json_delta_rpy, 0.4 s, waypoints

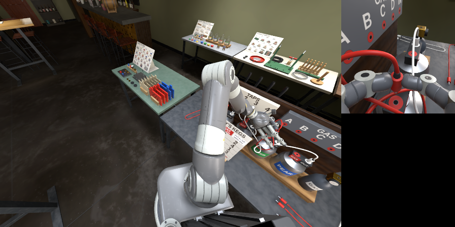R 241 -575 1053, -62 -70 -35, -74 67 -2, 10, tips 0 -19 157, 30 95 176, 0 14 160, -30 106 172. Base. Camera 16 141 1668, 62 -12 -77, -19 -98 0

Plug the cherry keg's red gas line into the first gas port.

{"arm": {"position": {"x": -0.4, "y": -0.4, "z": -2.9}, "rotation": {"roll": 0.2, "pitch": -0.2, "yaw": 0.5}, "grip": 0.00, "thumb": {"thumb_x": 0.0, "thumb_y": 8.5, "thumb_z": -3.5}, "index": {"index_x": 0.0, "index_y": -3.0, "index_z": 1.0}, "middle": {"middle_x": 0.0, "middle_y": -14.5, "middle_z": -7.5}, "ring": {"ring_x": 0.0, "ring_y": 1.0, "ring_z": -1.0}}, "base": {"forward": -0.1, "left": 0.0, "turn_left": 0.0}}
